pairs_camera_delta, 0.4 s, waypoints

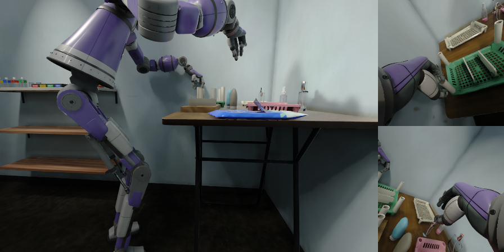R 221 -324 777, 33 73 60, 47 -68 56, 24, tips 15 27 125, 23 66 125, 6 67 126, -10 40 66. L 68 -289 1281, 5 99 14, -99 6 -10, 24, tips 15 -26 125, 24 -65 124, 6 -65 124, -10 -40 66. Base. Camera 806, 0 -99 -16

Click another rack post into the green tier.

R: position x=+2 y=-1 z=+2 rotation rx=-0.1 ry=+0.0 rz=+0.0 grip=+1 thumb thumb_x=+0 thumb_y=+0 thumb_z=+0 index index_x=+0 index_y=+0 index_z=+0 middle middle_x=+0 middle_y=+0 middle_z=+0 ring ring_x=+0 ring_y=+0 ring_z=+0 | L: position x=-2 y=-8 z=-1 rotation rx=+0.0 ry=-0.4 rz=+2.5 grip=+5 thumb thumb_x=+0 thumb_y=+0 thumb_z=+0 index index_x=+0 index_y=-5 index_z=+2 middle middle_x=+0 middle_y=-6 middle_z=+4 ring ring_x=+0 ring_y=+0 ring_z=-1 | base forward=+0 left=+0 turn_left=+0.0
